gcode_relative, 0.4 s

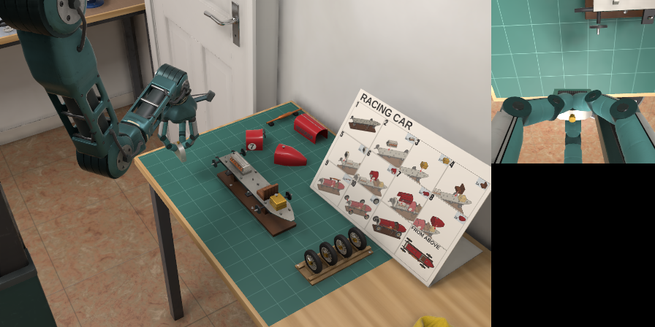R 387 244 135, 0 0 -100, -54 -84 0, 8, tips 0 -8 149, 6 3 150, -19 11 152. Base. Camera -84 -842 997, 41 67 -62, 85 -53 -2

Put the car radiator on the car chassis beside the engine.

G91 G1 X-0.4 Y-0.2 Z0.5 A0.0 B0.0 C0.0 S0.0
M100 (base) 0.4 0.0 0.0
